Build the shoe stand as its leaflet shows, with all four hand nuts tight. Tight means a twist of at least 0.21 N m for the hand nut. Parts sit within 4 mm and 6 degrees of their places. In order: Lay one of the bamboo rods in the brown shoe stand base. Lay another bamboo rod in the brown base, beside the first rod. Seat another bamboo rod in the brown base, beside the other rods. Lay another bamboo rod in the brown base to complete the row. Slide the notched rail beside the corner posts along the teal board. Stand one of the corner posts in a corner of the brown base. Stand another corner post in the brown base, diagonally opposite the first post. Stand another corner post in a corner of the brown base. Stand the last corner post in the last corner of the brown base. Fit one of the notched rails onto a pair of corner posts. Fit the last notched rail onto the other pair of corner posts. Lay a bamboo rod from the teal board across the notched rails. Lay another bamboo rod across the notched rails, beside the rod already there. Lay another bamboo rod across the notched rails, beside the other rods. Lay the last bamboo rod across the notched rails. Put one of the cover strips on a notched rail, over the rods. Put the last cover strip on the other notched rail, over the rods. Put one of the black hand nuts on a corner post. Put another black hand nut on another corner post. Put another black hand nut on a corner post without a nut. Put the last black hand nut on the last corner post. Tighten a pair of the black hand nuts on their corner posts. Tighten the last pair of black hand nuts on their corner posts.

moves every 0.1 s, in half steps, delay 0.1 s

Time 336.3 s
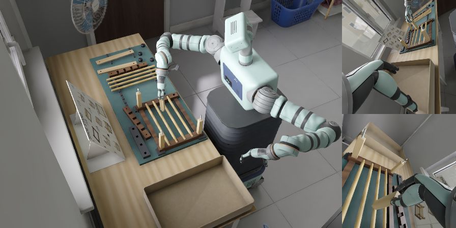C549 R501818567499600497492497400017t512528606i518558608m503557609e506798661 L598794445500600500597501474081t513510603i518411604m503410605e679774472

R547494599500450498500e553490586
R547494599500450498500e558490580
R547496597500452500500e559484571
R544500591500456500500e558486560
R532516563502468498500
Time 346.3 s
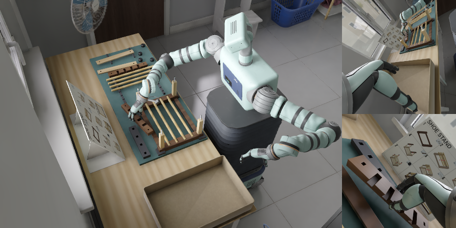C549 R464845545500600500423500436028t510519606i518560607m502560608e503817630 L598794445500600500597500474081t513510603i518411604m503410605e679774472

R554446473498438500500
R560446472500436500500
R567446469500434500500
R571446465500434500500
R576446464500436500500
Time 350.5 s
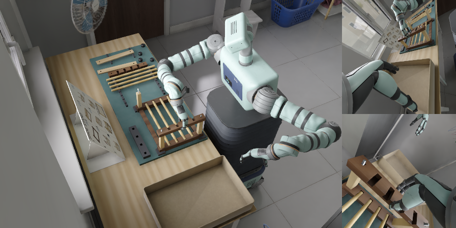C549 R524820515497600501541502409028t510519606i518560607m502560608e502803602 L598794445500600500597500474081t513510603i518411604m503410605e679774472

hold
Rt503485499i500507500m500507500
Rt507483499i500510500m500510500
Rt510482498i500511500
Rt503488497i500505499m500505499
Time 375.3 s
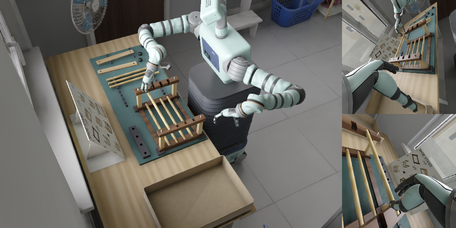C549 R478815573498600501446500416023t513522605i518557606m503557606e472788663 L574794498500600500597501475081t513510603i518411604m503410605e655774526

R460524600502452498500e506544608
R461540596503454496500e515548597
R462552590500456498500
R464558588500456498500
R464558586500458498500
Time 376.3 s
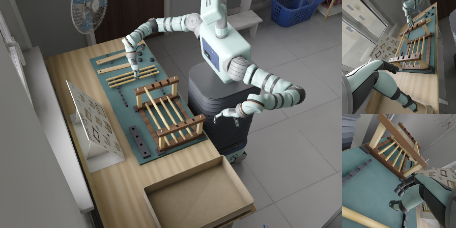C549 R456841624500600499532499405022t513522605i518557605m503557605e482810709 L575794498500600500597501475081t513510603i518411604m503410605e655774525

R487540539502482500500
R495524520502490500500
R499506506
hold
hold
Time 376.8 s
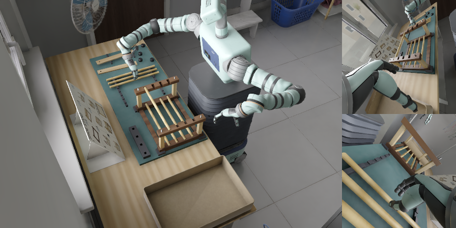C549 R453849631500600500544500410022t513522605i518557605m503557605e483812709 L574794498500600500597500475081t513510603i518411604m503410605e655774525

R502512500
R504526501502502500500
R504530503
R502524502
R502512500
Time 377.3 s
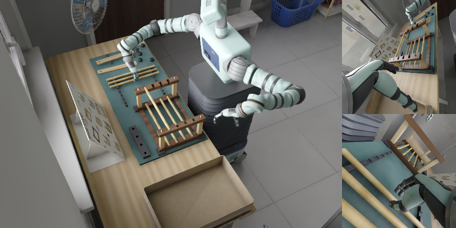C549 R453854631500600501543501410022t513522605i518557605m503557605e484814709 L574794498500600500597500475081t513510603i518411604m503410605e655774525

hold
R502498502
hold
Rt500507500i500497500m500496500
Rt499505500i501497500
Rt499505500i501497500
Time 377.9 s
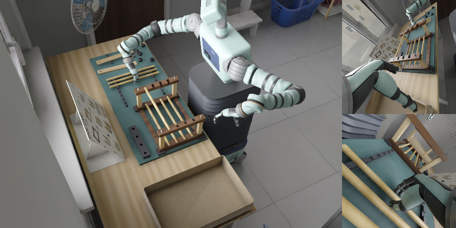C549 R454856631500600501543501410021t513523605i518556605m503556605e484815709 L574794498500600500597500475081t513510603i518411604m503410605e655774525

Rt500506500i500497500m500496501
Rt500506500i500497500m500496500
Rt500507499i500497500m500496500
Rt500509499i500497500m500496500
Rt500511497i499497500m501496500
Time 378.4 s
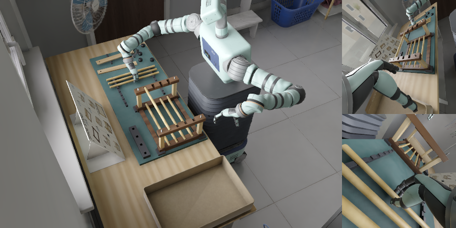C549 R453855632500600501543501410011t512528605i519552606m503551606e484815709 L574794498500600500597500475081t513510603i518411604m503410605e655774525

Rt500511497i499497500
Rt499512497
hold
hold
hold
R502480498
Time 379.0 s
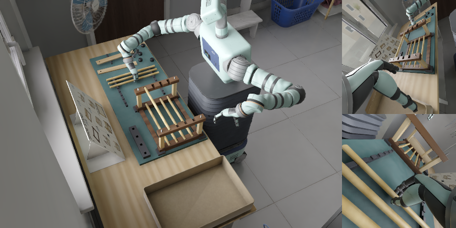C549 R453855632500600501543501410010t512529606i518552606m504551608e484815709 L574794498500600500597500475081t513510603i518411604m503410605e655774525

R505460493500502500500e494490497
R513442478500510500500
R523430465500520500500
R530424454498526500500
R533420448498528500500
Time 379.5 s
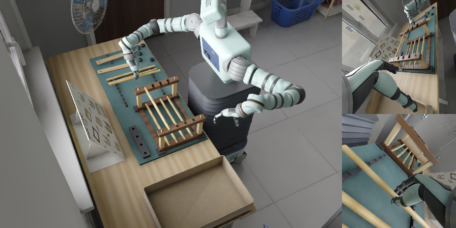C549 R457842625500600501533501406009t511530606i518552607m504552608e481809708 L574794498500600500597500475081t513510603i518411604m503410605e655774525

R534420444500530500500
R534420444500530500500
R534420444498530500500
R534422444498532500500
R539430439498536500500
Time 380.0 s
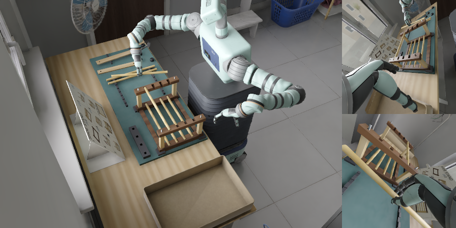C549 R465823611500600501508501400009t511530606i518552607m504552608e476799702 L574794498500600500597500475081t513510603i518411604m503410605e655774525

R542444431498538500500e479464435
R547466422498542500500e480472421
R550486416498546500500e484474409
R552494414498548500500e491470400
R552494414498546500500e501466391
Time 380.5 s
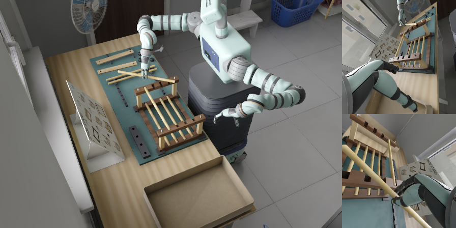C549 R478811588500600501466501406009t511530606i518552607m504553608e470787677 L575794498500600500597500475081t513510603i518411604m503410605e655774525

R552494414498546502500e512462385
R554496414498548502500
R552494414498548500500
R552496414498548500500
R550496416498546500500
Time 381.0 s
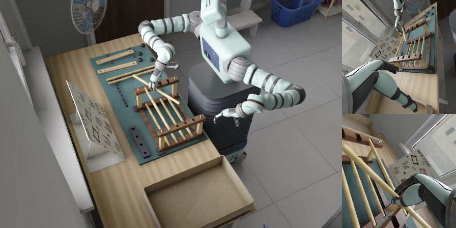C549 R491811566500600500432500427009t511530606i518552607m504553608e475777651 L575794498500600500597500475081t513510603i518411604m503410605e655774525

R547498424498544500500
R536510446500532502500
R522522469500518502500
R510516487498508500500
hold
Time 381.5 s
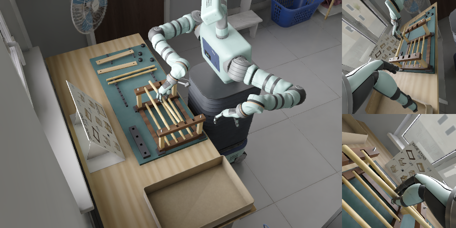C549 R501813548499600501412500453009t511530606i518552607m504553608e490769627 L575794498500600500597500475081t513510603i518411604m503410605e655774525

hold
hold
hold
R501498504502506502500
R501502506506510503500
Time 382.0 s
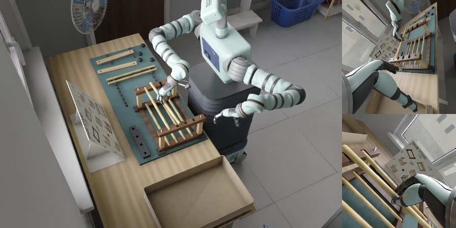C549 R502814548500600500411500454009t511530606i518552607m504553608e490770627 L575794498500600500597500475081t513510603i518411604m503410605e655774525

R501508506
R501512504502502500500
R501514504
R502514502
R502508498
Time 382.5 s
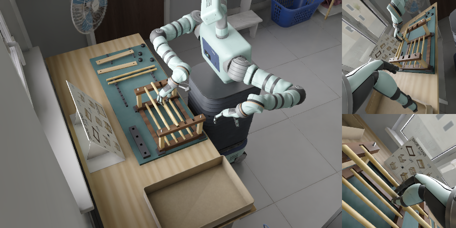C549 R502817548499600503409500459009t511530606i518552607m504553608e492770625 L575794498500600500597500475081t513510603i518411604m503410605e655774525

R505502497
R504502499498500500500
R502504502494500499500
R499504504494500497500
R499504506494500497500
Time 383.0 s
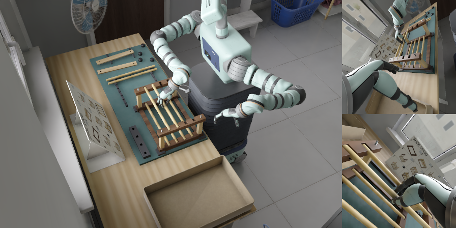C549 R502820547499600501409500458009t511530606i518552607m504553608e492772625 L575794498500600500597500475081t513510603i518411604m503410605e655774525

R499502506
R499502504
hold
hold
hold
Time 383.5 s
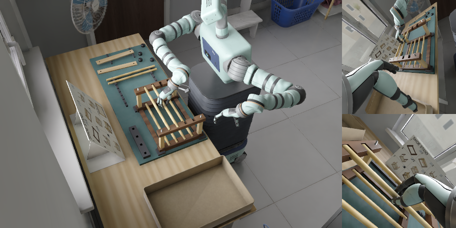C549 R502821548500600499409500459009t511530606i518552607m504552608e490773626 L575794498500600500597500475081t513510603i518411604m503410605e655774525

R499496504t501502499i500497499m500496499
Rt501500500i500499500m500499500
R502494502t500499500i500501500m500501500
R501490506i500502500m500502500e498506502
R491478521500492500500t500499500i500503500m500503500
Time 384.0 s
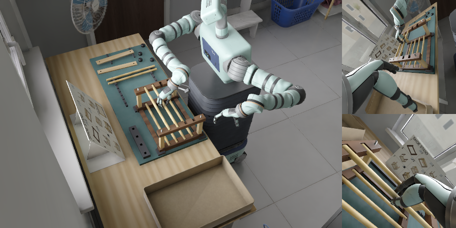C549 R502820548500600499409500458012t511528606i518553607m504553608e490773626 L574794498500600500597500475081t513510603i518411604m503410605e655774525

R480466540500482500500t500498500i500503500m500503500
R465470564500468500500t500494499i500505499m500505499
R454482585500458500500t501492499i500505499m500505498
R449488596500454500500t501494499i500502499m500502498
R449490596502454500500t501497499i500499499
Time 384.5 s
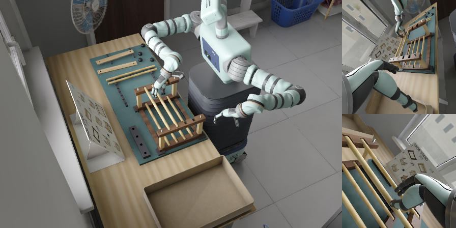C549 R493815563500600498423499436023t511523605i518559606m504558607e479775643 L574794498500600500597501475081t513510603i518411604m503410605e655774525

R449492596502454500500t501500500i500498500m500498499
R449494594502454500500t501501500e479544626
R449502594502454500500e492548622
R449514594502454500500
R449532590500456500500
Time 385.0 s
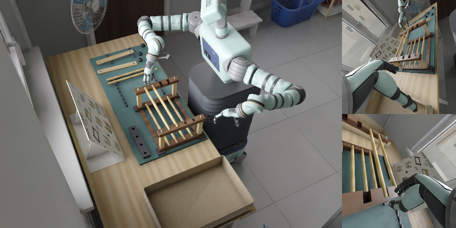C549 R477815591500600499462499408022t513522605i518557606m504557605e470788684 L575794498499600500597501475081t513510603i518411604m503410605e655774525

R452544586500458500500
R452548584502460500500
R455548583502460500500
R455550583502458500500
R455550583502458500500
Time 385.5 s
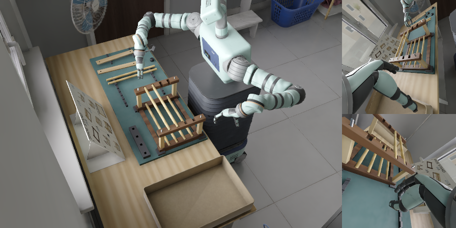C549 R466827611500600499496499400022t513522605i518557606m504557605e476796704 L575794498500600500597501475081t513510603i518411604m503410605e655774525

R455550583500460500500
R455548581500460500500e521528527
R457548581502460500500
R460548573502462502500
R473546553502474502500
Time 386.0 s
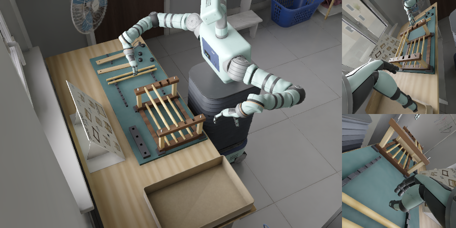C549 R452843635500600499537499407022t513522605i518557606m504557605e483804715 L574794498500600500597500475081t513510603i518411604m503410605e655774525

R486540530502484500500
R494524513
hold
hold
hold
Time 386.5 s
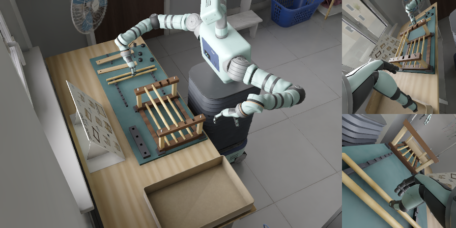C549 R450849639501600500543499410022t513522605i518557606m504557605e483806714 L574794498500600500597500475081t513510603i518411604m503410605e655774525

hold
R502512500
R504526501502498502500
R504528503
R502524502
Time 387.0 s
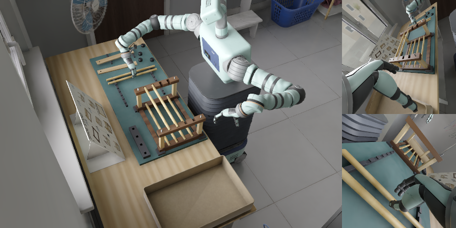C549 R450853639500600500544501410022t513522605i518557606m504557605e484808714 L574794498500600500597500475081t513510603i518411604m503410605e655774525

R502514500
hold
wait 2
Rt499506500i500497500m499496500
hold
Rt499506500i500497500
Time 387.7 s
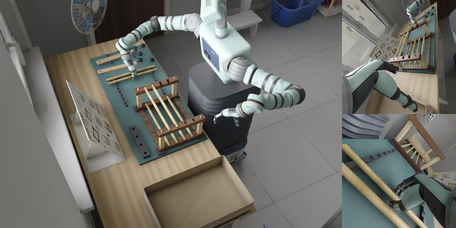C549 R450855639500600501544501410021t513523605i518556606m503556605e484810713 L574794498500600500597500475081t513510603i518411604m503410605e655774525

Rt500506499i500497500m500496500
Rt500507499i500497500
Rt500508499i500497500m501496500
Rt500508499i500497500m501496500
Rt501509498i500497500
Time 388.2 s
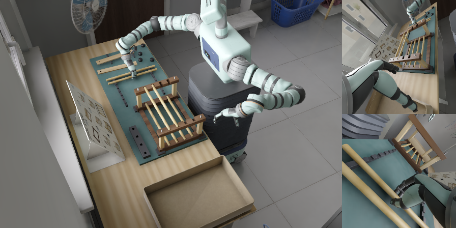C549 R450855639500600501544501410011t512528605i518552606m503551606e484810714 L574794498500600500597500475081t513510603i518411604m503410605e655774525

R502498500t501511497i500497500m500496500
Ri500497500
hold
Rt501511497i500496499m500496499
R502496500
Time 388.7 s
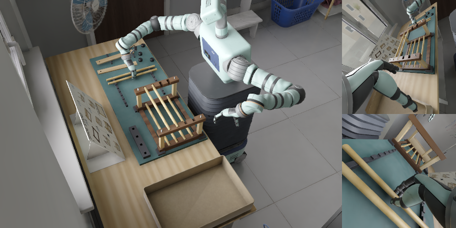C549 R450855639500600501544501410010t512528605i518551607m503551607e484809714 L574794498500600500597500475081t513510603i518411604m503410605e655774525

R502478498500502500500
R507458493500504500500
R520440474500512500500
R532428458500522500500
R541424447500528500500
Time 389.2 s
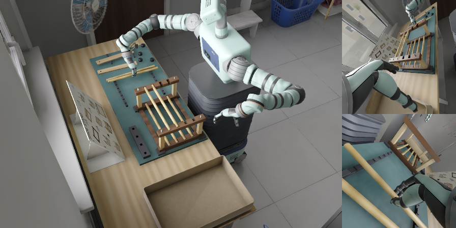C549 R452848636500600501540501408009t512529605i519551607m503551608e483806714 L574794498500600500597500475081t513510603i518411604m503410605e655774525

R546422442498532500500
R547422440498532500500
R547420438498532500500
R547420438498532500500
R547420440498532500500
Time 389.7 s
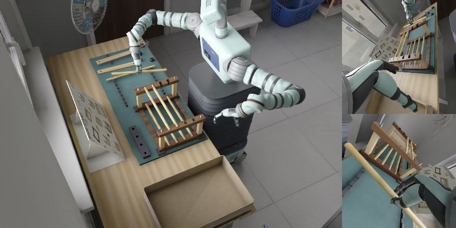C549 R464827620499600501511501401009t512529605i519551607m503551608e479795711 L574794498500600500597500475081t513510603i518411604m503410605e655774525

R547426438498534498500
R552434432498536498500
R557458425498540500500
R562482418498544500500e479474400
R564494414498546500500
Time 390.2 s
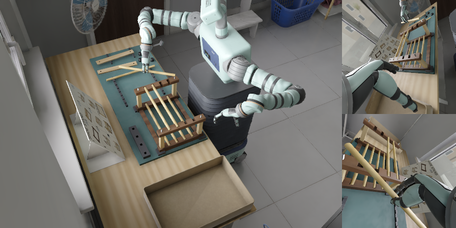C549 R479810599500600501474501404009t512529605i519551607m503551608e471781689 L575794498500600500597500475081t513510603i518411604m503410605e655774525

R566498412498546500500
R566500414498546500500
R566500414498546500500
R564498414498546500500
R564498416498544500500
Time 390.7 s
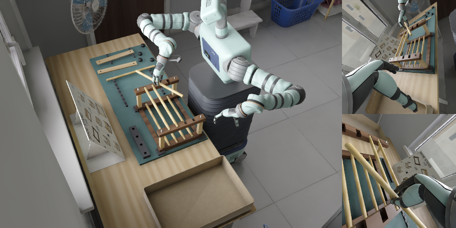C549 R495810576500600501439501421009t512529605i519551607m503551608e472771660 L574794498500600500597500475081t513510603i518411604m503410605e655774525

R564500416500544500500e568462374
R561502421500542500500
R546514444498532502500
R529522468498520502500
R512516487498510500500
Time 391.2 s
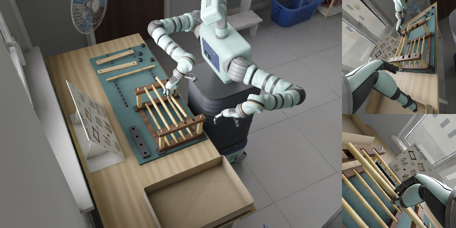C549 R510812555499600501414500450009t512529605i519552607m503551608e490760630 L575794498500600500597500475081t513510603i518411604m503410605e655774525

R502504498
hold
hold
hold
R504498499
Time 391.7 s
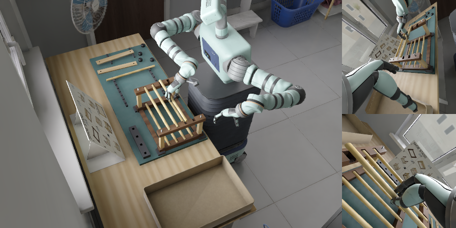C549 R512814553500600500411500454009t512529605i519552607m503551608e492761627 L574794498500600500597500475081t513510603i518411604m503410605e655774525

R503502496498502498500
R500508498
R502512502
R501514504
R501514504
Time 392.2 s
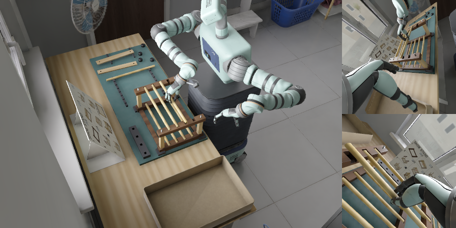C549 R512816552501600499411500454009t512529605i519552607m503551608e493763626 L575794498500600500597500475081t513510603i518411604m503410605e655774525

R499508508
R497502510
R499502508502500502500
R501504504504500503500
R502506500506500503500
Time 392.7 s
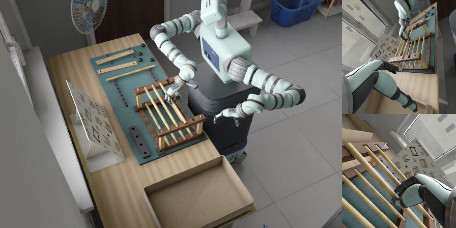C549 R512819553500600500411500454009t512529605i519551607m503551608e492764626 L575794498500600500597500475081t513510603i518411604m503410605e655774525

R502504500
R500502500502500502500
hold
R502500502
hold
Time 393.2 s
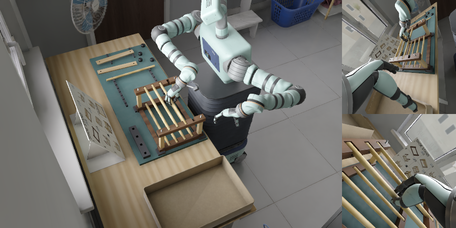C549 R512820553498600503411500454009t512529605i519551607m503551608e493764625 L575794498500600500597500475081t513510603i518411604m503410605e655774525

hold
hold
Rt500503499i500497499m500497499
Rt500501500i500499500m500499500
R500498502t500499500i500501500m500501500
R499494506i500502500m500502500
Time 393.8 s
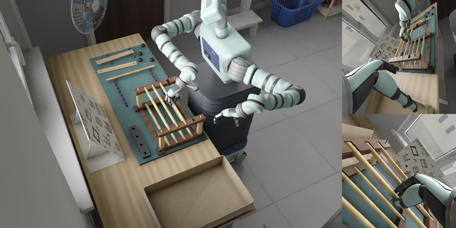C549 R512821552498600503411500454011t512528606i519551607m503551608e493764625 L575794498500600500597500475081t513510603i518411604m503410605e655774525

R489480519500492500500t500499500i500502500m500502500
R477468537500484498500t500498500i500503500m500503500
R461472561500474498500t500495499i500505499m500505499e440512573
R449482578500464498500t501494499i499505499m500506498
R442490585500460498500t501496499i499503499m500503498
